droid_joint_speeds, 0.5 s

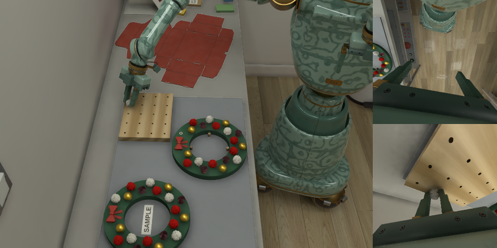R joints 54 91 -74 72 110 -41 15, 419 -712 51, 39 -18 -90, 42 91 0, 23. L joints 132 19 -94 118 150 -100 126, 348 28 311, 0 0 -100, 0 100 0, 110. Torso joints 260. Base. Camera 1392 -209 1105, -65 -19 -74, -28 96 0

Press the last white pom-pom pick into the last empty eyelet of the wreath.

[0.02, 0.04, 0.02, 0.04, 0.00, -0.05, 0.03, 0.87, 0.00, 0.00, 0.00, 0.00, 0.00, 0.00, 0.00, 0.00, 0.000, 0.000, 0.000, 0.000]
